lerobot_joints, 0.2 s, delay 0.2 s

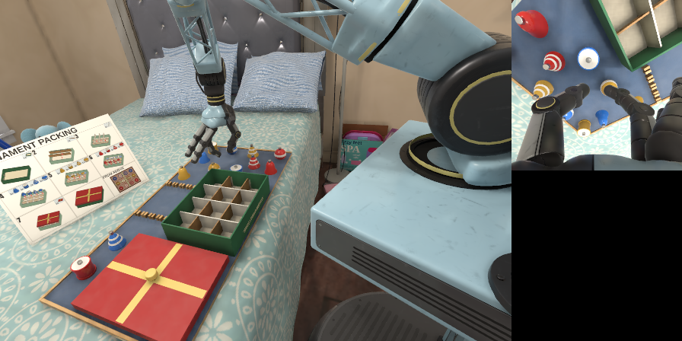R joints -25 55 -42 99 -128 -48 60, 750 -35 117, 1 5 -100, 21 98 5, 25, tips 0 -25 176, 30 125 157, 0 23 178, -30 125 157. Torso joints 474. Base. Camera 9 462 570, 64 -55 -54, -70 -70 -12
{"j1.pos": -25.1, "j2.pos": 54.6, "j3.pos": -41.7, "j4.pos": 99.0, "j5.pos": -127.8, "j6.pos": -47.8, "j7.pos": 59.6, "grip.pos": 16, "thumb_x.pos": 0.0, "thumb_y.pos": -25.0, "thumb_z.pos": 176.0, "index_x.pos": 30.3, "index_y.pos": 124.6, "index_z.pos": 156.7, "middle_x.pos": 0.0, "middle_y.pos": 23.0, "middle_z.pos": 178.0, "ring_x.pos": -30.3, "ring_y.pos": 124.9, "ring_z.pos": 156.7, "t1.pos": 474.0, "forward.pos": 0.0, "left.pos": 0.0, "turn_left.pos": 0.0}

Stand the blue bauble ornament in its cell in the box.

{"j1.pos": -18.1, "j2.pos": 61.2, "j3.pos": -43.9, "j4.pos": 85.4, "j5.pos": -128.5, "j6.pos": -54.7, "j7.pos": 70.4, "grip.pos": 17, "thumb_x.pos": 0.0, "thumb_y.pos": -25.9, "thumb_z.pos": 175.7, "index_x.pos": 30.3, "index_y.pos": 124.2, "index_z.pos": 157.2, "middle_x.pos": 0.0, "middle_y.pos": 23.2, "middle_z.pos": 177.7, "ring_x.pos": -30.3, "ring_y.pos": 125.0, "ring_z.pos": 156.8, "t1.pos": 473.3, "forward.pos": 0.0, "left.pos": 0.0, "turn_left.pos": 0.0}
